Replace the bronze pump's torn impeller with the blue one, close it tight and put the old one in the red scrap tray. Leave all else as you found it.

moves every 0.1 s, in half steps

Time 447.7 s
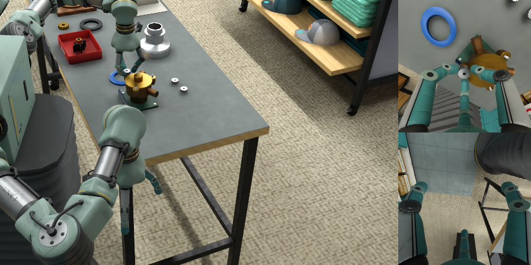C540 R466744471500600500497500600142t500418647i571541647m429541647e444705407 L449764641500600500600500509027t500521647i519489647m481489647e386712672

L497498498499346497500
L497498498500346500500
L498496499500346500500
L498498499500344500500
L498498499500344500500
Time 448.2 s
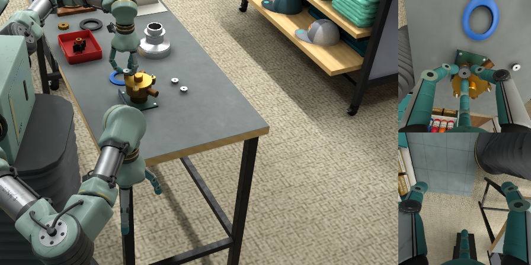C540 R466744471500600500497500600142t500418647i571541647m429541647e444705407 L449764641500600500524500597027t500521647i519489647m481489647e386712672

L497502498498346499500
L497502498498354499500t500496500i496502500m504502500
L497504498500396500500t500495500i495503500m504503500
L498502499500452500500t500495500m504503500
L498502499500530500500t500500499i499500500m504503500
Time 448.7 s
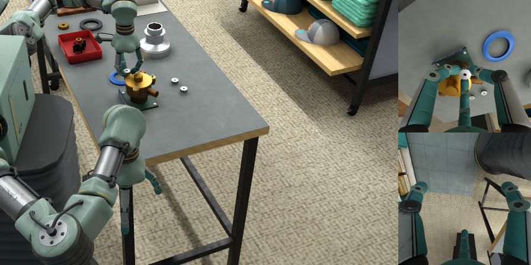C540 R466744471500600500497500600142t500418647i571541647m429541647e444705407 L448765641500600500450500587022t500519648i516491647m484491647e386713672

L498500499500594500500t500496498i495502498m504502498
L498500499500634500500t500491496i490506494m509505495
L498498499501650498500t500487495i486510492m514506493
L498498499501654498500i486510492m513506493
L497498498503656499500
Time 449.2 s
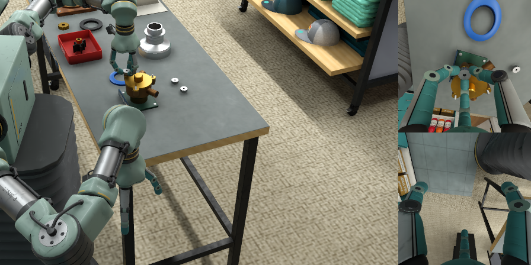C540 R466744471500600500497500600142t500418647i571541647m429541647e444705407 L448766641500600500532500595019t500518647i515490647m485492646e385712672

L497498498503656499500
L499498497502654501500m513506493
L498498499500654500500
L498498499500654500500
L498498499500656500500
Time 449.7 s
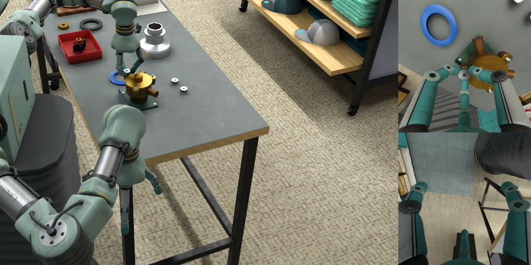C540 R466744471500600500497500600142t500418647i571541647m429541647e444705407 L448766641500600500600500501019t500517646i515490647m485491646e386712672

L498498499501656498500
L498498499501654498500
L498496499501654498500i487511492
L499498497502654501500
L499498497502656501500
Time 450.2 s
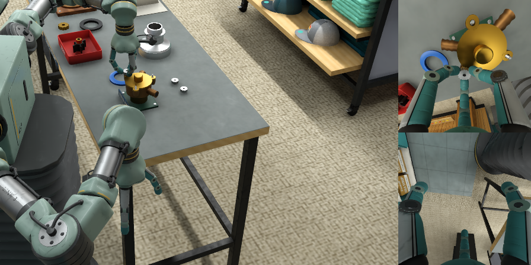C540 R466744471500600500497500600142t500418647i571541647m429541647e444705407 L448766641500600500544500410019t500517646i515490647m485491646e385711672

L499498497502656501500
L498498499500654500500
L498498499500654500500
L498498499500654500500
L499496497500656500500
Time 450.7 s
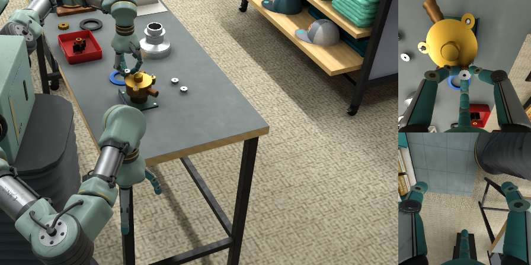C540 R466744471500600500497500600142t500418647i571541647m429541647e444705407 L448766641500600500438500421019t500517646i515491646m485491646e386711672

L499496497500648500500
L499498497500606500500
Li488512492m514505493
hold
hold
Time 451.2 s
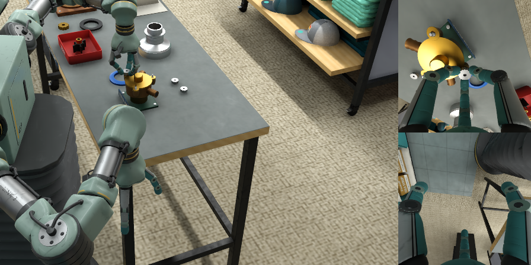C540 R466744471500600500497500600142t500418647i571541647m429541647e444705407 L448766641500600500405500468019t500518647i515491646m485491646e386711672

hold
L498496496t500492496i491509495m511504495
L498496496502492501500t500497499i497503499m504501499
L498492496502452501500t500501500i501500500m499500500
L498490496500404500500t500502500i502499500m498499500
L498490496500366500500t500503499i502498499m497499499
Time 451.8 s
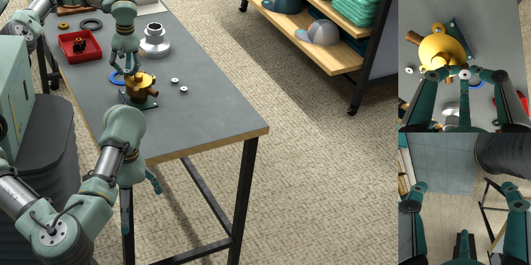C540 R467744471500600500497500600142t500418647i571541647m429541647e444705407 L449765641500600500415500448023t500520647i517491647m483490647e386711672

L497492498500352500500
L497496498500348500500t500502500
L497498498500348500500i501499500
L498498499500346500500
L498498499501348498500i501500500m500500501
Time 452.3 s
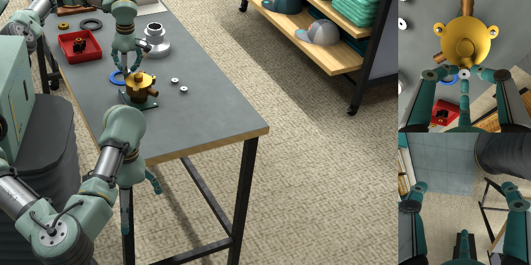C540 R466744471500600500497500600142t500418647i571541647m429541647e444705407 L448765641500600500507500400027t500523647i518489646m481490646e386712672

L498498499501348498500
L497498498501348498500
L497496498498348499500
L498496499498348499500e503498502
L498496499498346499500
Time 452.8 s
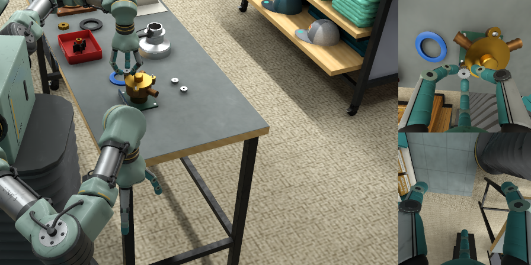C540 R466744471500600500497500600142t500418647i571541647m429541647e444705407 L449764641500600500587500451028t500523647i519489646m481489647e386712672

L498498499500346500500t500499500
L497498498500346500500
L497498498500348500500
L497498498500348500500
L498498499500348500500
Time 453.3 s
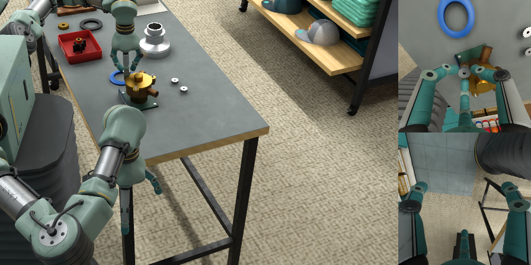C540 R467744471500600500497500600142t500418647i571541647m429541647e444705407 L449764641500600500582500557027t500522647i519489646m481489647e386712672

L498498499500348500500
L498496499501348498500
L497498498501348498500
L497498498499348497500
L496498500498348499500
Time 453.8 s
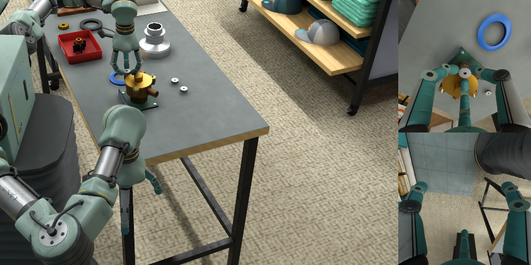C540 R466744471500600500497500600142t500418647i571541647m429541647e444705407 L449764641500600501486499599027t500522647i519489646m481489647e386713672

L497498501498346499500
L497502501498346499500
L498504499500356500500
L497502498500398500500
L497500498500444500500
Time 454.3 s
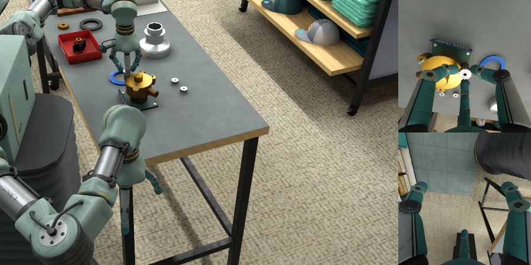C540 R466744471500600500497500600142t500418647i571541647m429541647e444705407 L449765641500600500406500534027t500522647i519489646m481489647e386714672

hold
hold
hold
hold
Lt500494500i496502500m505502500
L498500499500508500500
